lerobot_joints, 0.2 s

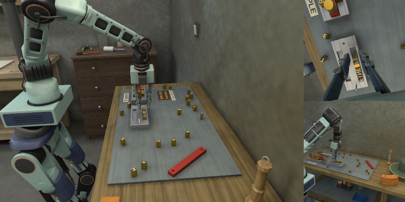R joints 61 43 68 112 -39 56 -65, 468 -36 66, 0 14 -99, 100 0 0, 28. Torso joints 415. Base. Camera 460 -929 517, 5 90 -44, 100 -7 -3
{"j1.pos": 60.5, "j2.pos": 43.2, "j3.pos": 67.9, "j4.pos": 111.8, "j5.pos": -39.1, "j6.pos": 55.7, "j7.pos": -65.1, "grip.pos": 20, "t1.pos": 414.9, "forward.pos": 0.0, "left.pos": 0.0, "turn_left.pos": 0.0}

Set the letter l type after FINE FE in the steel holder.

{"j1.pos": 62.3, "j2.pos": 41.9, "j3.pos": 70.4, "j4.pos": 112.2, "j5.pos": -38.1, "j6.pos": 57.6, "j7.pos": -68.1, "grip.pos": 20, "t1.pos": 414.9, "forward.pos": 0.0, "left.pos": -0.1, "turn_left.pos": 0.0}
